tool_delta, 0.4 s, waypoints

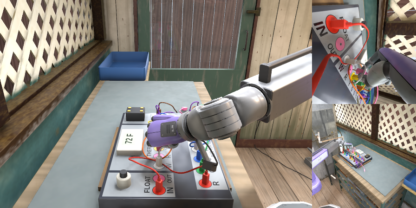R 15 370 578, 1 68 73, -100 0 1, 0, tips 16 41 122, 15 65 123, 7 33 75, -8 29 68, -17 31 61. Base. Camera 467, 0 40 92, 100 0 0

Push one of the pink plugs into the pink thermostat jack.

R502500503500500500501t500506498i500495499m500500501r500500498l501500501 B500500500
